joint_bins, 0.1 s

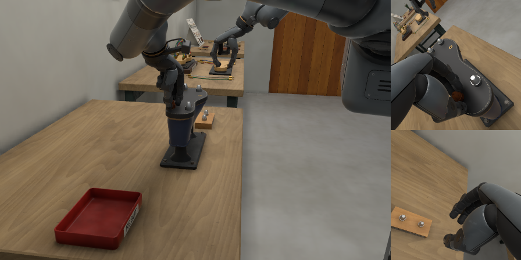R joints -8 142 -16 128 84 -12 56, 512 -387 217, 0 0 -100, 100 0 0, 29, tips 17 24 124, 26 69 125, 6 69 125, -13 40 67. L joints 94 63 -105 95 -39 43 114, 522 47 179, 0 0 -100, -6 100 0, 23, tips 16 -28 124, 25 -67 125, 6 -68 125, -13 -42 58. Torso joints 649. Base. Camera 164 837 416, 33 -88 -34, -93 -35 2

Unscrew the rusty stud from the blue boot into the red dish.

128 128 128 128 128 128 128 78 128 128 128 128 128 128 128 128 128 128 128 128 128 128 129 127 128 129 126 69 129 128 128 128 128 128 128 128 128 128 129 129 128 128 128 128
